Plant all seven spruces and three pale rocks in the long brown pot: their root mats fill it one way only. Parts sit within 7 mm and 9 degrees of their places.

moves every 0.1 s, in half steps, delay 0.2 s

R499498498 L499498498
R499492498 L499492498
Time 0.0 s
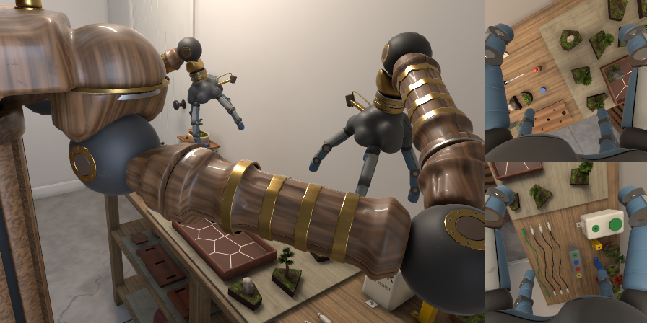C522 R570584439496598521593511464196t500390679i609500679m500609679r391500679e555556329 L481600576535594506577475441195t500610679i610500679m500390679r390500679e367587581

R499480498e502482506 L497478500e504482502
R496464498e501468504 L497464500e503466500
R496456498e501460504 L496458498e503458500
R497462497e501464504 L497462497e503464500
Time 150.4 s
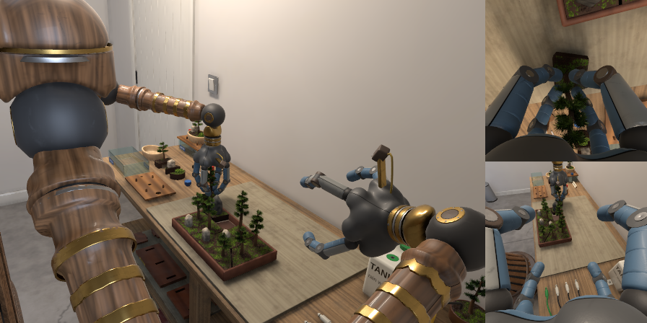C522 R549589415466534588575566503132t500424679i576500679m500576679r424500679e489601302 L479656560500600500462500408020t500519679i521500679m500480679r474500679e378575585

Lt500495500i494500499m500506499r505500500
Lt500494500i494500500m500506500r505500500
Lt500500499i499500500m500501500r505500500
Lt500501499m500500499r505500500
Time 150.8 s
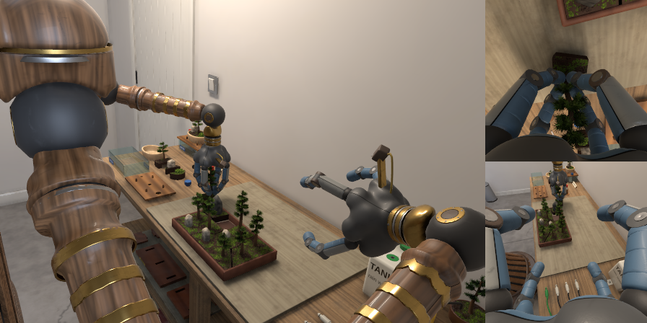C522 R549589415466534588575566503132t500424679i576500679m500576679r424500679e489601302 L479656560500600500462500408008t500514679i514500679m500486679r480500679e378575585

Lr505500500
Li500500499r506500500
Lr506500500
Lt500497498i495500497m500505497r504500497
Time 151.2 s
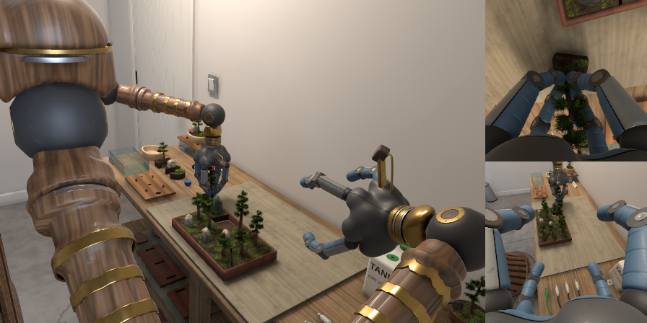C522 R549589415466534588575566503132t500424679i576500679m500576679r424500679e489601302 L479656560500600500462500408009t500514679i514500679m500486679r485500679e378575585

Lt500494497i490500495m500510495r508500494
L497496500t500493496i487500494m500511494r509500493
L498492501t500495497i490500495m500508496r507500495
L498486501r507500496
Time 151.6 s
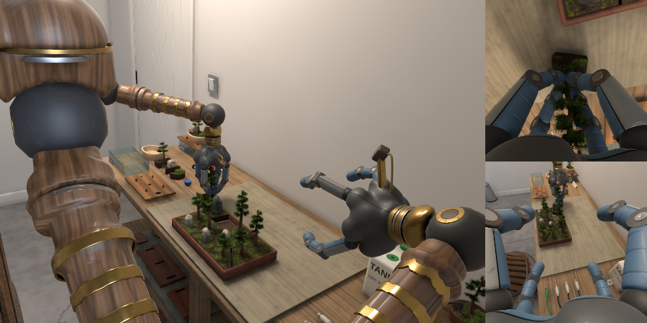C522 R549589415466534588575566503132t500424679i576500679m500576679r424500679e489601302 L479656560500600500462500408007t500513678i514500679m500487678r487500679e378575585

L497480500
L497470500
L499460498e507478505
L497462500t500494497i489500494m501509495r509500495e507478505
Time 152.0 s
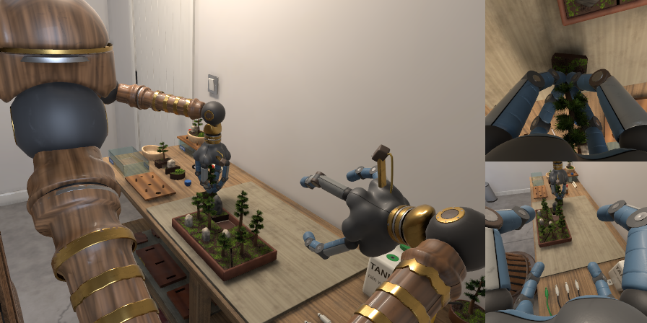C522 R549589415466534588575566503132t500424679i576500679m500576679r424500679e489601302 L479653560500600500462500408006t500513678i513500679m499487678r487500678e377573585

R497498500 L497470500t500493496i488500493m501511494e505484503
L497484500t500492496i487500493r510500494
hold
hold
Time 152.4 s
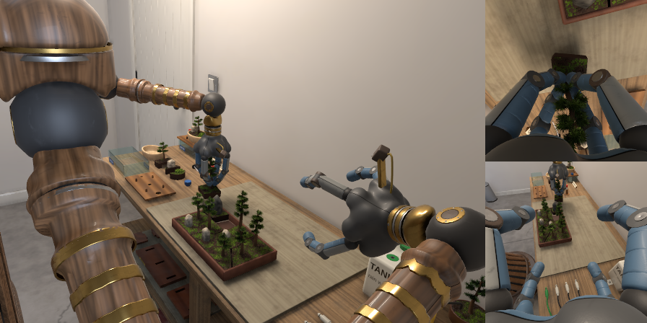C522 R549589415466534588575566503132t500424679i576500679m500576679r424500679e489601302 L479646560500600500462500408006t500513678i513500679m499488678r487500678e378569586

L497482500500512500500
L497462500500526500500
L499448498500542500500
L499442496500552500500e509458508
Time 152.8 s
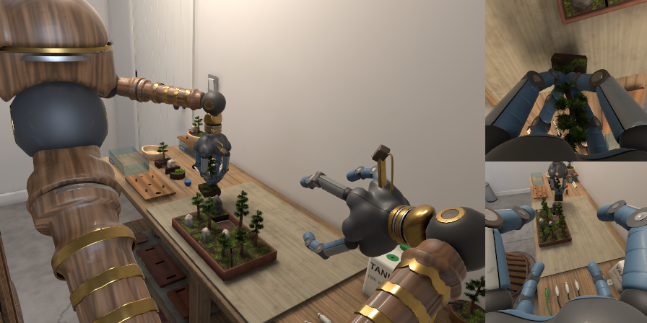C522 R549589415466534588575566503132t500424679i576500679m500576679r424500679e489601302 L479644560500600500458500409005t500513678i513500679m499488678r488500678e378568586

L499442493502556499500e514452507
L502446487500560500500e512460505
L504452481500560500500t499493496r509500495e520468502
L506456476501558502500e520470502
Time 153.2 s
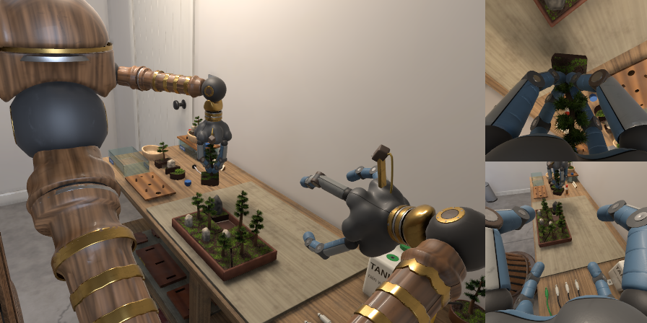C522 R549589415466534588575566503132t500424679i576500679m500576679r424500679e489601302 L479632559501600501428501431005t500513678i513500679m499488678r488500678e378559588

L507464471501558502500e526474499
L508470467500560500500e527476498
L510476463500560500500e529482497
L510482463500558500500e530486495
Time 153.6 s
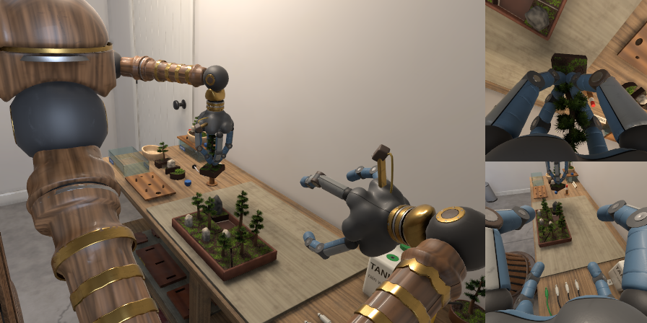C522 R549589415466534588575566503132t500424679i576500679m500576679r424500679e489601302 L481623554500600501404501470005t500513678i513500679m499488678r488500678e382552589

L512488461500558500500
L510492460500558500500
L510494460500558500500t499492496i487501492m501511494r508500496
L510496460503558500500e533490493
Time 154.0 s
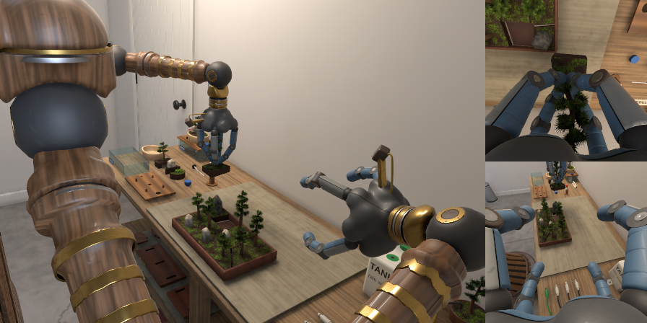C522 R549589415466534588575566503132t500424679i576500679m500576679r424500679e489601302 L484619545501600501401501516005t500513678i513500679m499488678r488500678e388549588

L510498460503560500500e535490492
L512498458500560500500e538494489
L511500457500558500500
L511500457500558500500
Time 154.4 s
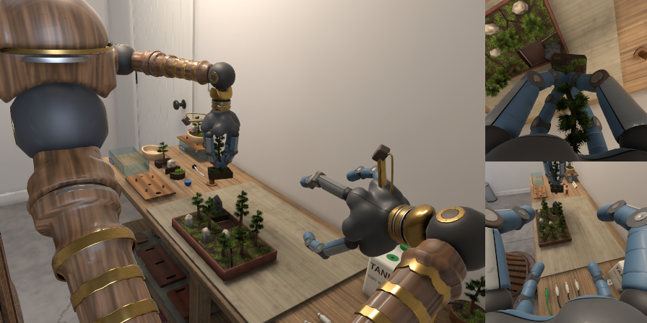C522 R549589415466534588575566503132t500424679i576500679m500576679r424500679e489601302 L487618536501600502419500559005t500513678i512500679m499488678r487500678e395547586

L512504456500558500500t499492496
L512508456503558500500t499492496e544496484
L512516456503560500500t499492496e541500484
L512522456500560500500t499492495e538506483
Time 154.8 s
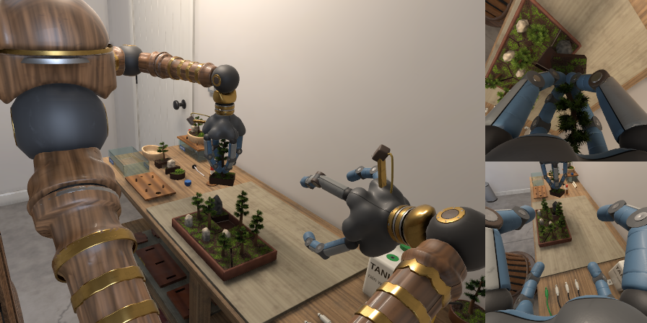C522 R549589415466534588575566503132t500424679i576500679m500576679r424500679e489601302 L490619526501600502453499589005t500513678i512500679m499488678r487500678e403547584

L510536460500558500500t498492495
L509548464501556502500t498492495i487501492
L506558474500542500500t498492496
L503566482500526500500t498492496
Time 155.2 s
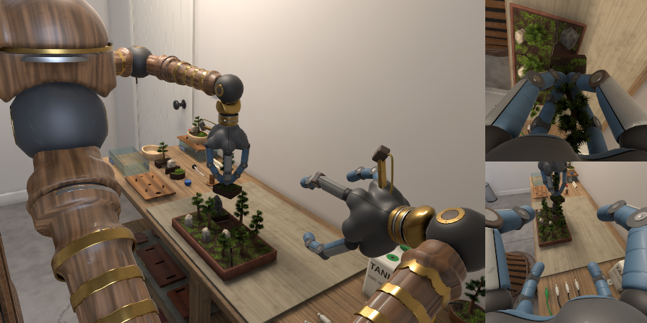C522 R549589415466534588575566503132t500424679i576500679m500576679r424500679e489601302 L494625516502600503498498600005t500512678i512500679m499488678r487500678e411548580

L501558492502512499500t498492496e509530492
L497546497t498492495e508520494
L496534501t498492495
L496524501t498492495
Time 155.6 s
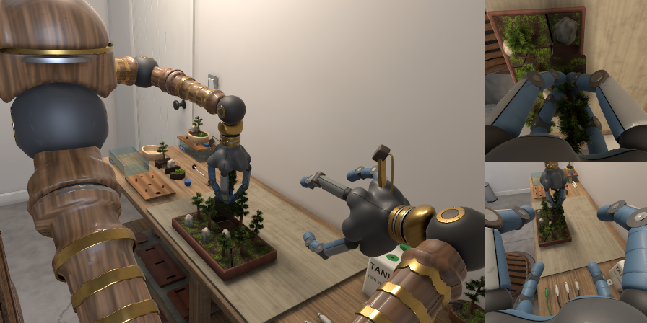C522 R549589415466534588575566503132t500424679i576500679m500576679r424500679e489601302 L495639512501600503521497598005t500512679i512500678m499488678r487500678e416555577

L490516503t498492495
L485512504t498492496
L490504503499500498500t498492496
L494500500t498492496
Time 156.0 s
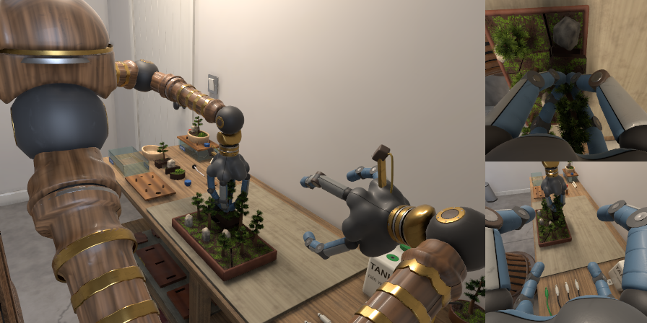C522 R549589415466534588575566503132t500424679i576500679m500576679r424500679e489601302 L494646512502600503521497598005t500512678i512500678m499488678r487500678e414559577

Lt498492495
L497498500t498492495
Lt498492495m502512493
L496500501503502497500t498492495
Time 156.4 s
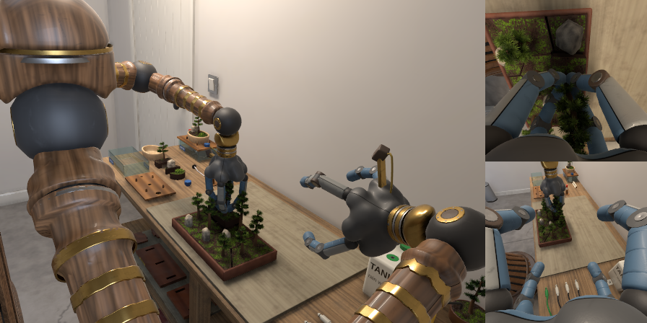C522 R549589415466534588575566503132t500424679i576500679m500576679r424500679e489601302 L493646512502600503521497598005t500512678i512500678m499488678r487500678e414559578

L493504501503504495500t498492496
L494506500t498492496
L496508501t498492496
L497508503t498492495
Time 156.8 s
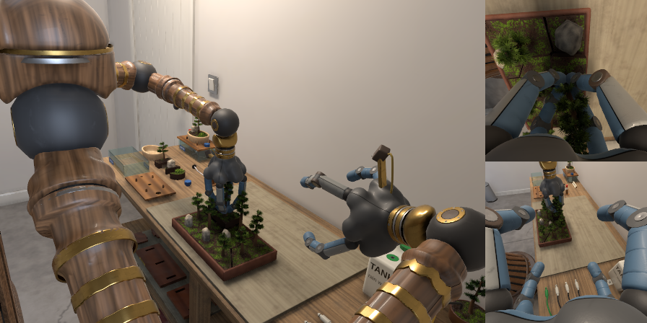C522 R549589415466534588575566503132t500424679i576500679m500576679r424500679e489601302 L493647512504600504523495597005t500513678i512500678m499488678r487500678e413559578

L498508501t498492495
L497508500t498492495
L497508500t498492496
L497506500t498492496
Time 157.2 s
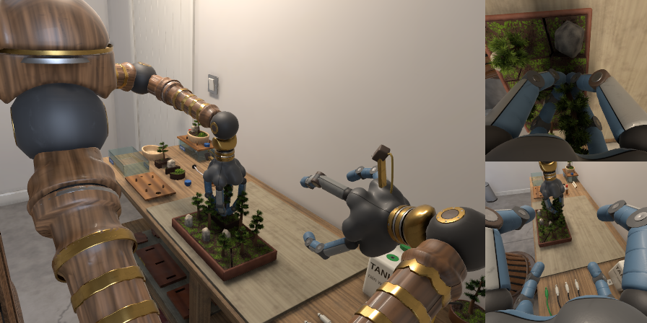C522 R549589415466534588575566503132t500424679i576500679m500576679r424500679e489601302 L493649512504600504523495597005t500513678i512500678m499488678r487500678e413561578

L497506500t498492496
L497508500t498492495
L497508500t498492495
L497508500t498492495
